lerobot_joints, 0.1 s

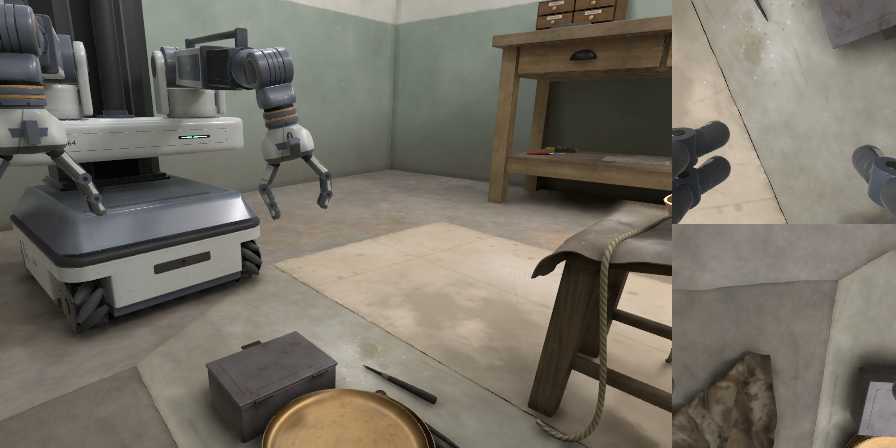R joints 16 89 22 0 -89 -106, 476 -291 326, 0 0 -100, 0 100 0, 126, tips 0 -75 146, 12 74 147, -12 74 147. L joints -13 86 123 -11 -82 72, 605 92 299, 11 17 -98, -51 -83 -20, 73, tips 0 50 146, 12 -40 147, -12 -40 147. Torso joints 65. Camera 1199 -412 477, -68 68 -27, 71 71 0
{"right_j1.pos": 15.9, "right_j2.pos": 89.5, "right_j3.pos": 22.4, "right_j4.pos": 0.0, "right_j5.pos": -89.5, "right_j6.pos": -105.8, "right_grip.pos": 100, "right_thumb_x.pos": 0.0, "right_thumb_y.pos": -74.9, "right_thumb_z.pos": 145.6, "right_index_x.pos": 11.5, "right_index_y.pos": 73.6, "right_index_z.pos": 146.7, "right_middle_x.pos": -11.5, "right_middle_y.pos": 73.6, "right_middle_z.pos": 146.7, "left_j1.pos": -12.8, "left_j2.pos": 86.2, "left_j3.pos": 123.2, "left_j4.pos": -11.2, "left_j5.pos": -82.5, "left_j6.pos": 72.4, "left_grip.pos": 58, "left_thumb_x.pos": 0.0, "left_thumb_y.pos": 49.7, "left_thumb_z.pos": 146.0, "left_index_x.pos": 11.5, "left_index_y.pos": -39.9, "left_index_z.pos": 146.9, "left_middle_x.pos": -11.5, "left_middle_y.pos": -39.9, "left_middle_z.pos": 146.9, "t1.pos": 65.2}

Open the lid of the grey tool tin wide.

{"right_j1.pos": 15.9, "right_j2.pos": 89.5, "right_j3.pos": 22.5, "right_j4.pos": 0.0, "right_j5.pos": -89.5, "right_j6.pos": -105.8, "right_grip.pos": 100, "right_thumb_x.pos": 0.0, "right_thumb_y.pos": -74.9, "right_thumb_z.pos": 145.6, "right_index_x.pos": 11.5, "right_index_y.pos": 73.6, "right_index_z.pos": 146.8, "right_middle_x.pos": -11.5, "right_middle_y.pos": 73.6, "right_middle_z.pos": 146.8, "left_j1.pos": -16.5, "left_j2.pos": 83.5, "left_j3.pos": 120.2, "left_j4.pos": -13.7, "left_j5.pos": -77.6, "left_j6.pos": 68.8, "left_grip.pos": 46, "left_thumb_x.pos": 0.0, "left_thumb_y.pos": 40.7, "left_thumb_z.pos": 146.0, "left_index_x.pos": 11.5, "left_index_y.pos": -34.9, "left_index_z.pos": 146.9, "left_middle_x.pos": -11.5, "left_middle_y.pos": -34.9, "left_middle_z.pos": 146.9, "t1.pos": 65.3}
